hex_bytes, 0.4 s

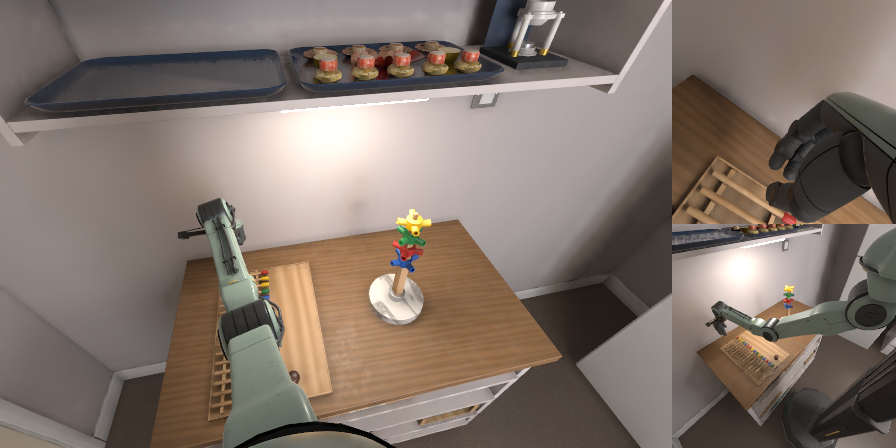R -344 740 647, 4 99 -15, -21 15 97, 13, tips 19 40 148, 31 72 150, 8 72 149, -13 49 79. Base. Head -11 43. Camera 878, 0 68 73, 100 0 0

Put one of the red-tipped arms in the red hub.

8048449A6800800800E2E800800800800800800800800800800800800800800800800800
